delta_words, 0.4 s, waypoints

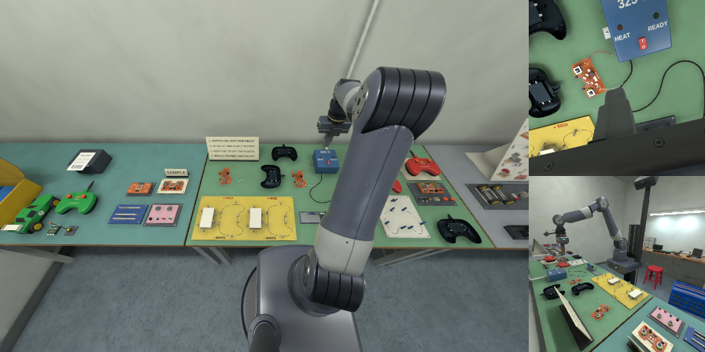R 262 525 544, 0 100 -1, 100 0 -1, 0. Base. Head 0 54. Camera 740, 0 81 58, 100 0 0

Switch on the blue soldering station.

R right 57 down 90 away 31 tipaway 0 open 1 B500500500 E501500
